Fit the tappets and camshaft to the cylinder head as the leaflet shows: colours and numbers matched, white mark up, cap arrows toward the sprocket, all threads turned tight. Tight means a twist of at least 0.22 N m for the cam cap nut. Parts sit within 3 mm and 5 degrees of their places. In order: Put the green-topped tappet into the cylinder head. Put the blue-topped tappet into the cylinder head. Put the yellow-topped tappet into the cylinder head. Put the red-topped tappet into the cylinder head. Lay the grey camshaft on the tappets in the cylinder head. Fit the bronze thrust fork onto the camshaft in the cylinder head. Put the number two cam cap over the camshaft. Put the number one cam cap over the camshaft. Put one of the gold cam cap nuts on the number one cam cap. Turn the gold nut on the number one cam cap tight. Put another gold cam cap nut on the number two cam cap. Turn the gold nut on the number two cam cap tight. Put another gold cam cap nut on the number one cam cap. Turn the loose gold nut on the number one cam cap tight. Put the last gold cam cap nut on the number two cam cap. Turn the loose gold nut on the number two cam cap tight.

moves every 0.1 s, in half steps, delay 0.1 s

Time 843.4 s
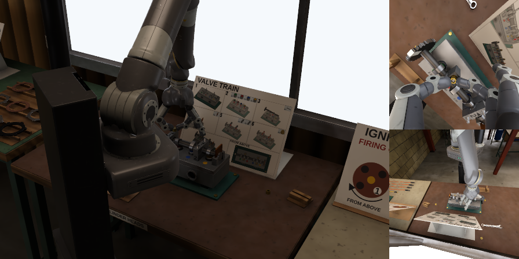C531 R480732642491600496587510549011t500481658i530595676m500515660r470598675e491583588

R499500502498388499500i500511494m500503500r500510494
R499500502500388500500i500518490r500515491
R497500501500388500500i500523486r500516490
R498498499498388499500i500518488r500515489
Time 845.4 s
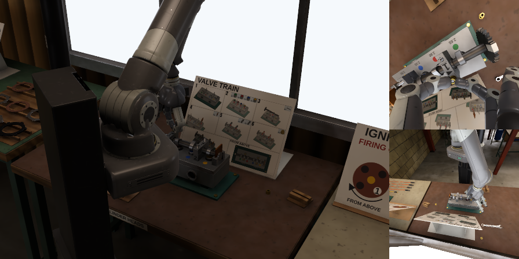C531 R479732643504599490465510593006t500482658i530615665m500512659r470621661e495587589

R503502499500610500500t500504498i500502499r500497502
R503502499500612500500i500502498m500495498r500501499
R504502498500612500500t500505498i500501499r500501499
R502502497500612500500i500498502m500493497r500501500
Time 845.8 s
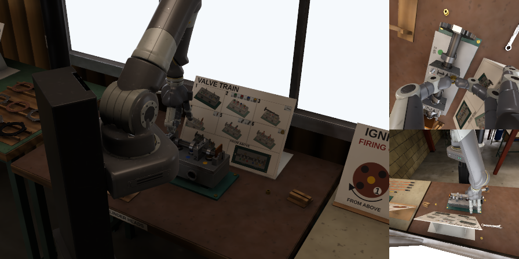C531 R480732643494599491554511583006t500483658i530614666m500512660r470610669e493585589

R502502497500610500500t500506497i500492505r500500499
R502502497500610500500i500493504m500492496r500499500
R501502496500610500500i500497502r500495503
R501502496501602498500r500492505e473484496
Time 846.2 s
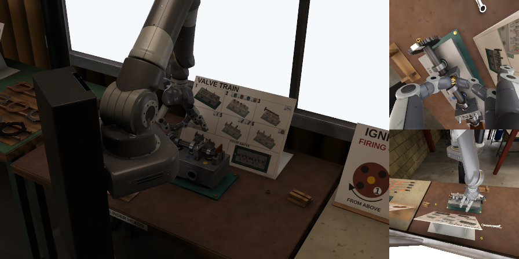C531 R480732642489599498598511514006t500483658i530603673m500512660r470609669e488581588

R499502497500564500500
R499502497500522500500i500504497r500494503
hold
Ri500503498r500496502
